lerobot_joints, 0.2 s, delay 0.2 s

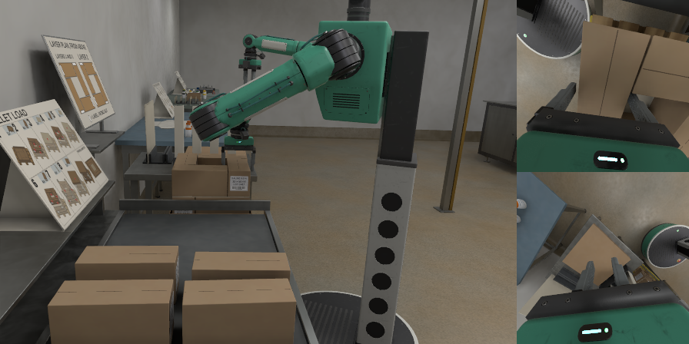R joints 98 61 -91 61 91 -96 -77, 656 -608 1159, 2 1 -100, -98 22 -1, 33. L joints 59 20 -88 104 59 -89 19, 457 4 868, 0 1 -100, 90 43 0, 99. Torso joints 736. Base. Camera -124 1448 1267, 31 -91 -26, -94 -34 4
{"right_j1.pos": 98.1, "right_j2.pos": 60.9, "right_j3.pos": -91.2, "right_j4.pos": 61.1, "right_j5.pos": 91.3, "right_j6.pos": -95.8, "right_j7.pos": -77.1, "right_grip.pos": 30, "left_j1.pos": 58.7, "left_j2.pos": 20.3, "left_j3.pos": -88.0, "left_j4.pos": 104.4, "left_j5.pos": 59.1, "left_j6.pos": -88.8, "left_j7.pos": 19.4, "left_grip.pos": 90, "t1.pos": 735.5, "forward.pos": 0.0, "left.pos": 0.0, "turn_left.pos": 0.0}

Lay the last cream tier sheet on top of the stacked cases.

{"right_j1.pos": 98.1, "right_j2.pos": 60.9, "right_j3.pos": -91.2, "right_j4.pos": 61.1, "right_j5.pos": 91.3, "right_j6.pos": -95.8, "right_j7.pos": -77.1, "right_grip.pos": 30, "left_j1.pos": 61.6, "left_j2.pos": 21.4, "left_j3.pos": -85.2, "left_j4.pos": 108.6, "left_j5.pos": 63.0, "left_j6.pos": -92.7, "left_j7.pos": 21.5, "left_grip.pos": 90, "t1.pos": 735.6, "forward.pos": 0.0, "left.pos": 0.0, "turn_left.pos": 0.0}
